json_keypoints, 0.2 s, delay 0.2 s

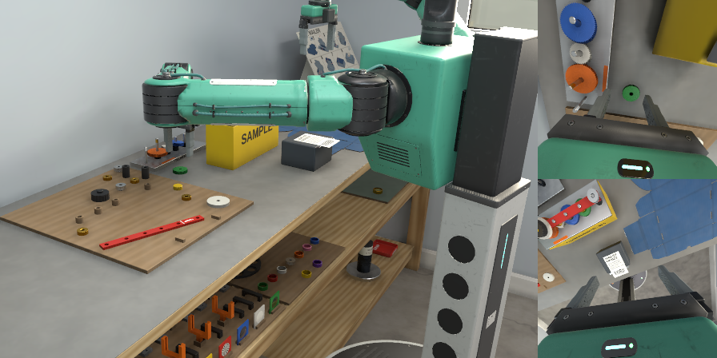R 488 -111 1185, 0 0 -100, 0 -100 0, 110. L 650 275 921, 0 -1 -100, -97 -25 0, 60. Base. Camera -630 1278 1496, 63 -68 -38, -72 -69 3
{"right": {"points": [488.1, -110.8, 1304.8, 487.9, -46.0, 1184.7, 487.8, -176.0, 1184.9]}, "left": {"points": [649.3, 275.7, 1041.0, 610.9, 264.7, 921.0, 688.6, 284.3, 921.1]}, "base": [0.0, 0.0, 0.000]}

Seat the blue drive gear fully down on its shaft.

{"right": {"points": [488.9, -111.6, 1304.4, 488.8, -46.7, 1184.4, 488.6, -176.7, 1184.4]}, "left": {"points": [715.1, 232.6, 1076.7, 676.6, 221.8, 956.7, 754.3, 241.4, 956.8]}, "base": [0.1, 0.0, 0.000]}
